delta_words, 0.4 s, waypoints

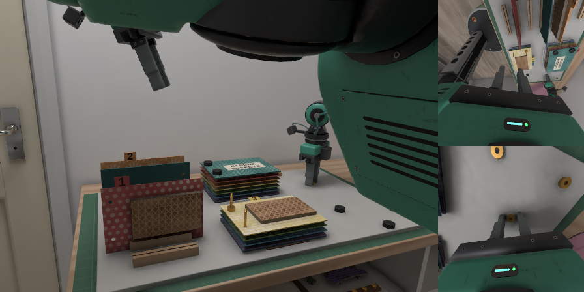R 293 347 907, -1 100 0, 64 1 76, 28. L -101 35 551, 37 93 -2, 7 0 100, 28. Base. Camera 1211, 1 26 97, 100 -2 0

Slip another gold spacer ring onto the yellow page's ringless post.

R up 3 tipaway 0 close 16 L right 0 B500500500
